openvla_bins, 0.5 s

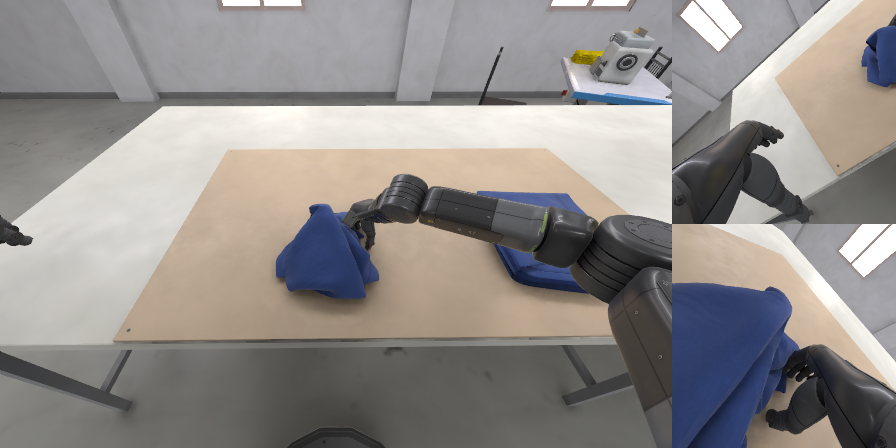R 66 31 658, 0 71 71, -43 -64 64, 56, tips 15 11 124, 21 82 126, 4 83 125, -12 84 122, -28 86 109. L -457 62 319, 0 71 70, 0 70 -71, 96, tips 15 12 123, 21 -106 124, 4 -106 125, -13 -107 122, -28 -104 102. Base. Head 0 38. Camera 499, 0 -71 -70

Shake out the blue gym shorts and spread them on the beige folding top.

128 128 128 128 128 128 114 128 134 128 128 121 128 128 122 128 128 122 128 128 121 128 128 128 128 128 128 128 255 128 128 128 128 128 128 128 128 128 128 128 128 128 128 128 128 128 128 128 128
